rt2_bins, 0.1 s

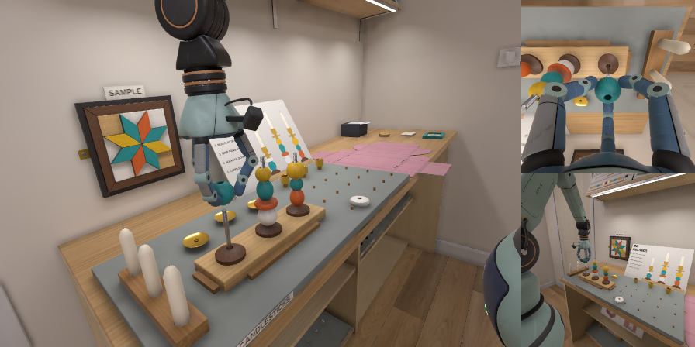R 405 198 962, -1 0 -100, 50 87 0, 35, tips 0 -26 146, 23 12 146, -22 12 146. Base. Camera 87 421 1109, 68 -67 -31, -72 -69 -9

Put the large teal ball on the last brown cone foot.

0 128 128 124 128 128 128 218 128 128 128 128 128 128 128 128 128 128 128 128
